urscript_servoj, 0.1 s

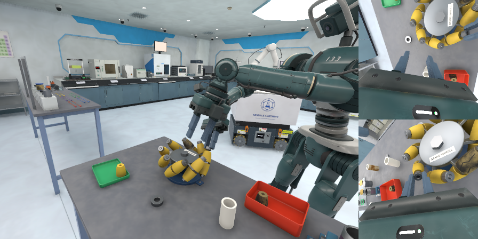R joints 68 0 -80 52 -100 41 -164, 608 140 121, 32 63 -70, 55 -73 -41, 20. L joints 80 28 -69 55 -116 80 -48, 681 256 216, 35 2 -94, -90 -29 -34, 45. Torso joints 490. Base. Camera 769 741 424, -6 -95 -31, -100 5 3
servoj([1.1918, 0.0065, -1.3881, 0.9119, -1.7494, 0.7097, -2.8582]) # right
rq_move(208) # right
servoj([1.4014, 0.4900, -1.2092, 0.9642, -2.0190, 1.3967, -0.8412]) # left
rq_move(150) # left
set_torso([0.490])
set_base([0.000, 0.000, 0.0000])

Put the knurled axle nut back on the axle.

servoj([1.1896, -0.0036, -1.3875, 0.8961, -1.7473, 0.7059, -2.8669]) # right
rq_move(234) # right
servoj([1.4012, 0.4898, -1.2091, 0.9632, -2.0188, 1.3963, -0.8419]) # left
